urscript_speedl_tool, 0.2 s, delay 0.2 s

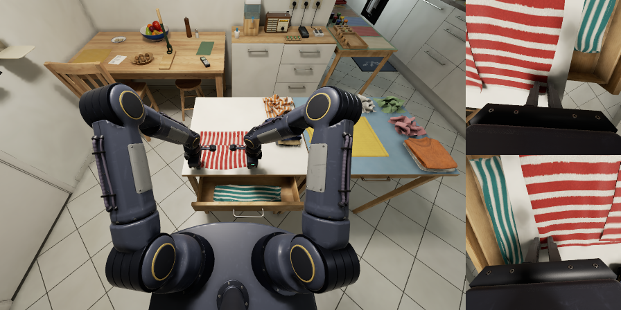R 86 739 437, 0 100 4, -1 -4 100, 16. L -172 739 433, 0 100 4, 0 4 -100, 16. Base. Head 0 56. Camera 1572, 0 83 56, 100 0 0

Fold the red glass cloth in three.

speedl(in_tool([0.000, 0.012, 0.000, -0.03, 0.00, -0.02]), a=5) # right
rq_move(241) # right
speedl(in_tool([0.001, -0.015, -0.003, 0.04, 0.00, 0.01]), a=5) # left
rq_move(241) # left
set_base([0.000, 0.000, 0.00])
set_head([0.00, 0.00])
